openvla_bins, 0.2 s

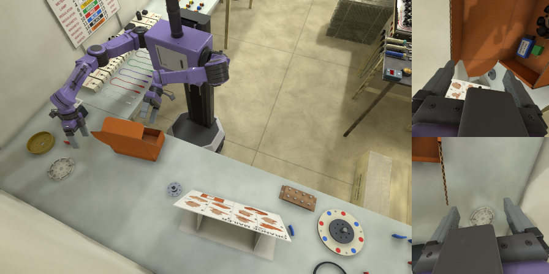R -585 14 1084, 3 82 58, -1 58 -82, 86. L -279 -89 1113, -25 96 -13, 16 17 97, 94. Base. Camera 1105, -3 -52 -85

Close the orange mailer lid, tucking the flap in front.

128 128 128 128 128 128 232 147 145 113 153 141 130 255 128 128 128
